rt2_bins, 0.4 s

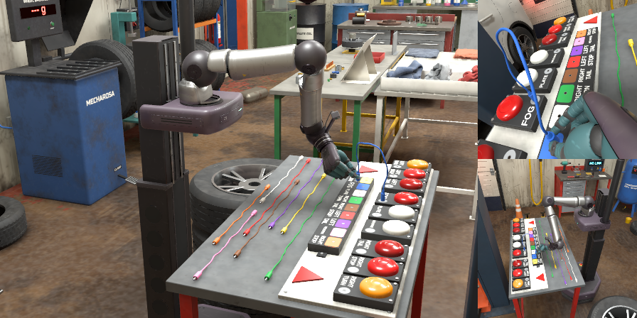R 535 163 79, 80 13 -58, 3 -98 -18, 0, tips 10 36 124, 16 57 126, 7 45 64, -10 43 56, -22 42 51. Base. Camera 877 -1640 764, -37 87 -33, 92 38 -2

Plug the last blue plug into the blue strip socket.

0 137 131 122 128 128 128 255 128 128 128 128 128 128 128 128 128 128 128 128 128 128 128 128 128 128
